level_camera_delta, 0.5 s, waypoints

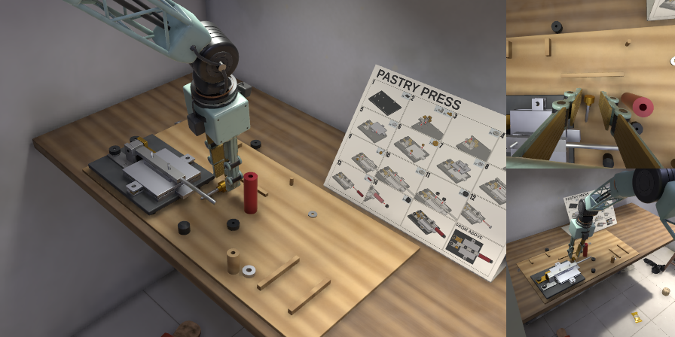R -59 782 1025, 6 98 21, 57 14 -81, 40. Base. Camera 844, 0 60 80, 100 0 0

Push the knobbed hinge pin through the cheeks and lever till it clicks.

R501522505500500500500
